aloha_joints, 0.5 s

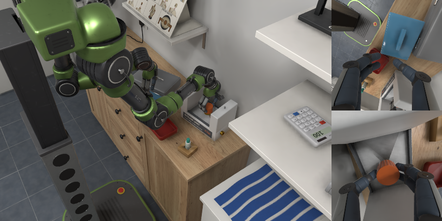R joints -16 21 71 -9 -58 -164, 624 -76 109, -9 -1 -100, -100 -5 9, 36, tips 0 -27 144, 12 27 146, -12 26 146. L joints -23 -10 121 -28 -87 -132, 409 128 182, -6 -4 -100, 87 48 -7, 27, tips 0 23 146, 12 -22 147, -12 -21 147. Torso joints 761. Base. Camera -162 -921 1232, 38 60 -71, 84 -55 -2
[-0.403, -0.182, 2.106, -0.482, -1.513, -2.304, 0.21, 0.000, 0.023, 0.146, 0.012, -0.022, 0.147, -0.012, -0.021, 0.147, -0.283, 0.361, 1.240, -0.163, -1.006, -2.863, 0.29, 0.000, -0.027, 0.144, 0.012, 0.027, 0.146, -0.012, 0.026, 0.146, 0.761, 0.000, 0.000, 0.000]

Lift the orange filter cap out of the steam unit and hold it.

[-0.405, -0.179, 2.104, -0.483, -1.515, -2.304, 0.21, 0.000, 0.023, 0.146, 0.012, -0.021, 0.147, -0.012, -0.022, 0.147, -0.272, 0.227, 1.547, -0.149, -1.175, -2.894, 0.17, 0.000, 0.006, 0.130, 0.012, 0.000, 0.137, -0.012, -0.001, 0.136, 0.761, 0.000, 0.000, 0.000]
